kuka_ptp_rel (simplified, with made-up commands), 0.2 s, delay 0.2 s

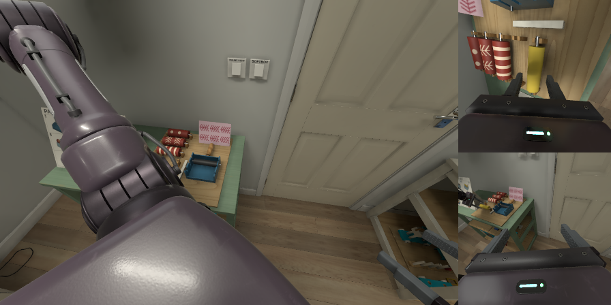R joints 7 55 6 136 -64 11 -110, 406 -94 344, 31 85 -42, 94 -35 -2, 110. L joints 6 120 -107 113 34 -9 -147, 110 623 89, 38 33 -87, -65 -57 -50, 50. Torso joints 740. Base. Camera 101 63 689, 42 52 -75, 78 -63 0

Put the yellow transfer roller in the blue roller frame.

R: PTP_REL {A1 -0.22, A2 0.01, A3 0.22, A4 -0.03, A5 0.00, A6 0.12, A7 -0.11}
L: PTP_REL {A1 0.58, A2 -3.40, A3 1.23, A4 -3.24, A5 -1.57, A6 -0.78, A7 0.99}
